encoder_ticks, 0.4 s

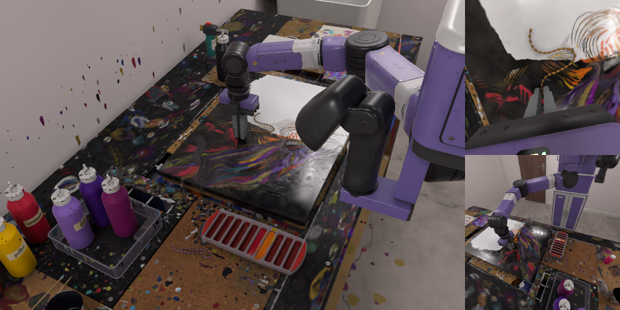R joints 60 85 -98 74 -93 81 -78, 864 -268 45, 0 0 -100, -100 -3 0, 8. Torso joints 441. Camera 376 634 880, 37 -64 -67, -89 -46 -5
2736,3012,938,2887,992,2972,1160,8,441

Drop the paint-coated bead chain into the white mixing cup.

2740,3017,941,2890,996,2976,1159,7,441
